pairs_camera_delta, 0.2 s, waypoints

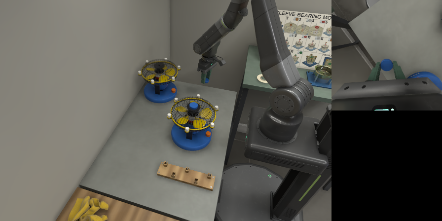R 218 -170 1277, 2 72 70, -67 52 -52, 35. Base. Camera 862, -2 -72 -69

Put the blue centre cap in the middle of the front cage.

position x=-42 y=-27 z=-24 rotation rx=-0.1 ry=-0.1 rz=+0.1 grip=-35 | base forward=+0 left=+0 turn_left=+0.0
